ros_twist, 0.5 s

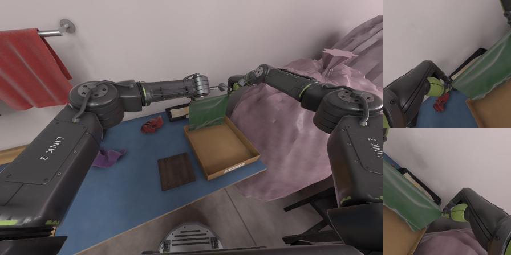R 739 -254 1033, 24 9 -97, 85 46 25, 0, tips 16 41 126, 16 52 126, 7 45 63, -10 43 56, -22 41 51. L 660 -35 1038, 24 9 -97, -96 -15 -25, 0, tips 14 -42 124, 18 -51 126, 6 -45 63, -10 -43 56, -22 -42 51. Base. Head -3 46. Camera 107 -6 1423, 69 -3 -72, -5 -100 0

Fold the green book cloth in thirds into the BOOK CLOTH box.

right_twist: {linear: {x: -0.064, y: -0.021, z: -0.017}, angular: {x: -0.01, y: 0.00, z: 0.00}}
right_gripper: {position: 0.000}
right_thumb: {thumb_x: 0.000, thumb_y: 0.000, thumb_z: 0.000}
right_index: {index_x: 0.000, index_y: 0.000, index_z: 0.000}
right_middle: {middle_x: 0.000, middle_y: 0.000, middle_z: 0.000}
right_ring: {ring_x: 0.000, ring_y: 0.000, ring_z: 0.000}
right_little: {little_x: 0.000, little_y: 0.000, little_z: 0.000}
left_twist: {linear: {x: -0.062, y: -0.020, z: -0.019}, angular: {x: 0.00, y: 0.01, z: 0.00}}
left_gripper: {position: 0.000}
left_thumb: {thumb_x: 0.000, thumb_y: 0.000, thumb_z: 0.000}
left_index: {index_x: 0.000, index_y: 0.000, index_z: 0.000}
left_middle: {middle_x: 0.000, middle_y: 0.000, middle_z: 0.000}
left_ring: {ring_x: 0.000, ring_y: 0.000, ring_z: 0.000}
left_little: {little_x: 0.000, little_y: 0.000, little_z: 0.000}
cmd_vel: {linear: {x: 0.000, y: 0.000}, angular: {z: 0.000}}
head: {pan: 0.00, tilt: 0.00}
